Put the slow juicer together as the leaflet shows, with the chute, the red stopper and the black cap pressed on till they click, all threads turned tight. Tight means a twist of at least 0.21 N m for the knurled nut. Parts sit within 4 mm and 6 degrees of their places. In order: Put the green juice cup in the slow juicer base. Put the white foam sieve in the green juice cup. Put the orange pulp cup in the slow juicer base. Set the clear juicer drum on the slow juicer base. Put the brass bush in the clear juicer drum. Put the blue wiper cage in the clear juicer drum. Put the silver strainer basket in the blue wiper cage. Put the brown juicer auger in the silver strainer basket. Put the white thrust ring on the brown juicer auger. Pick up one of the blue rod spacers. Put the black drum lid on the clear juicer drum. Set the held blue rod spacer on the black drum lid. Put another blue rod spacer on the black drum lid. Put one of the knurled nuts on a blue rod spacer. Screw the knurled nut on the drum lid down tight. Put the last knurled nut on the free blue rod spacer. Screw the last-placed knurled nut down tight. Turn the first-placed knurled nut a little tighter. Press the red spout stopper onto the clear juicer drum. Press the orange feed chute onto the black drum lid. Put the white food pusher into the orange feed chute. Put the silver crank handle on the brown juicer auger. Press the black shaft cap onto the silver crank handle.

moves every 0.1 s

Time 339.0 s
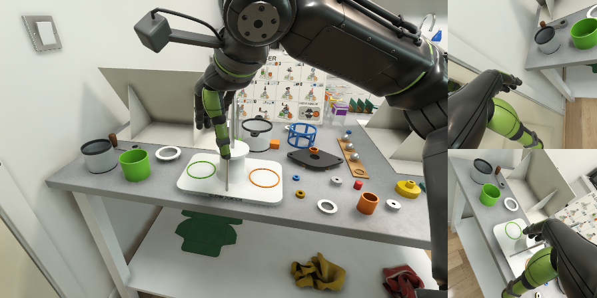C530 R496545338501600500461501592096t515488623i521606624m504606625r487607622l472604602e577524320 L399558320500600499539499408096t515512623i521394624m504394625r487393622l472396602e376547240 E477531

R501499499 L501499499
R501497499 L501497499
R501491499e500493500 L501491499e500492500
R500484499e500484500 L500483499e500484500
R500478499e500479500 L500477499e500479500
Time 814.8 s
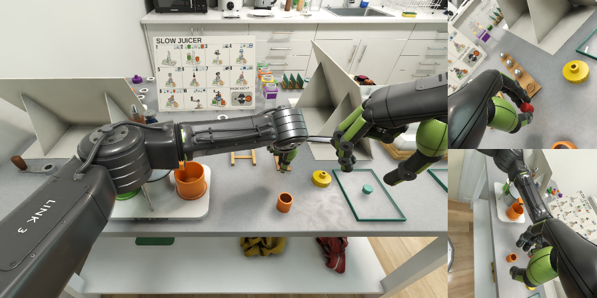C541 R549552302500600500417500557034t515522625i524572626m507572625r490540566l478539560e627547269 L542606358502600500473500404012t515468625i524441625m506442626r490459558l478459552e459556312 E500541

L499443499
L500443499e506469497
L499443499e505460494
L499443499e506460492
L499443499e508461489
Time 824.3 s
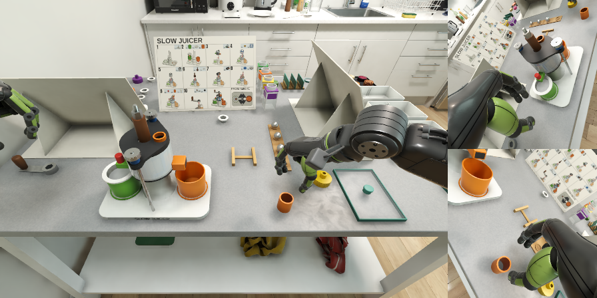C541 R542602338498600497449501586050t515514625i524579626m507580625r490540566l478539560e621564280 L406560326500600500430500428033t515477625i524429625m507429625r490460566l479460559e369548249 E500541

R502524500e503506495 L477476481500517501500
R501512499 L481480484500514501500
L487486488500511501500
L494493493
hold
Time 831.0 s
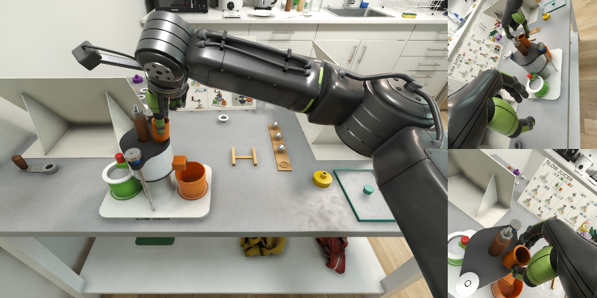C541 R467569351484599501482496598029t515526624i524570625m506570625r490543556l478542551e554540313 L398552320500600499418499443033t515477625i524429625m507429625r490460566l479460559e370547249 E500541

R498501498
R499500499
R499500499
R499499499500500499500
R498499499500500497500
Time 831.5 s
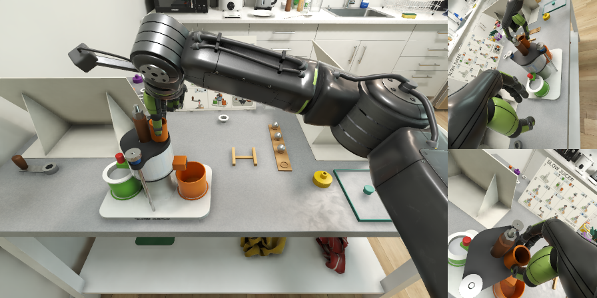C541 R466570351485599501482496598029t515525624i524569625m506570624r490543556l478542551e552540313 L399552320500600499418499443033t515477625i524429625m507429625r490460566l479460559e370547250 E500541

R498499498500500495500
R498499498500500494500e488487496
R498499499500500494500
R499499499501500494500e488489496
R500500499501500495500e491489496
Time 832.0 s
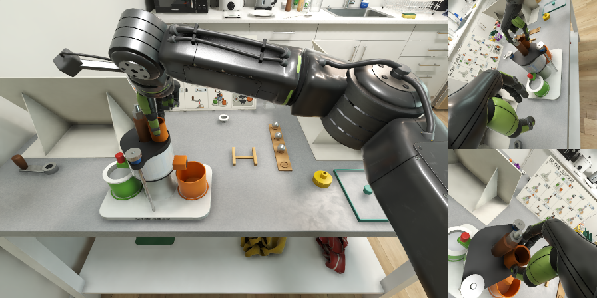C541 R465570351497600502482498598029t515525624i524569625m506570624r490543556l478542551e547535311 L399552320500600499418499443033t515477625i524429625m507429625r490460566l479460559e370547250 E500541

R501500499500500496500
R502500499500500497500e494493497
hold
hold
hold
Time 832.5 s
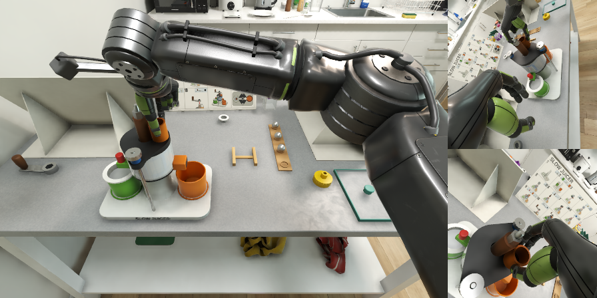C541 R465570351500600502481498598029t515525624i524569625m506570624r490543556l478542551e545531310 L399552320500600499418499443033t515477625i524429625m507429625r490460566l479460559e370547250 E500541

R501501499t502526492i498486497m499488496l500500501
R501502499t504537485i497480494m499483493
R501503499t504538484m499482493
R501504499t505538484i497479493m500482493l501500500
R501505499499500500500
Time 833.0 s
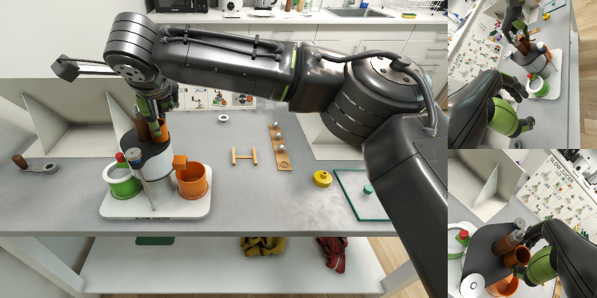C541 R465571351500600502481498598027t515527624i523569625m505569624r490543556l478542551e545532310 L399552320500600499418499443033t515477625i524429625m507429625r490460566l479460559e370547250 E500541

R501507499t505538484
R501509499499500500500
R501510499
R502512499499500500500
R502512499
